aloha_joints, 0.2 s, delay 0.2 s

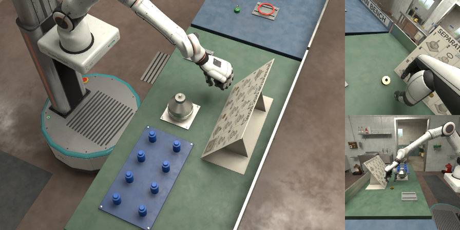R joints -7 36 86 21 28 -48, 778 152 63, 0 1 -100, 91 42 0, 29, tips 21 32 177, 22 102 178, 9 62 105, -14 57 94, -30 55 84. Torso joints 521. Base. Camera 1323 -981 1671, -32 45 -83, 83 55 -2
[-0.121, 0.636, 1.503, 0.368, 0.490, -0.830, 0.21, 0.021, 0.032, 0.177, 0.022, 0.102, 0.178, 0.009, 0.062, 0.105, -0.014, 0.057, 0.094, -0.030, 0.055, 0.084, 0.521, 0.000, 0.000, 0.000]

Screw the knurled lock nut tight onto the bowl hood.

[-0.125, 0.651, 1.491, 0.367, 0.492, -0.845, 0.21, 0.021, 0.032, 0.177, 0.021, 0.101, 0.178, 0.009, 0.062, 0.105, -0.014, 0.058, 0.094, -0.030, 0.055, 0.084, 0.521, 0.000, 0.000, 0.000]
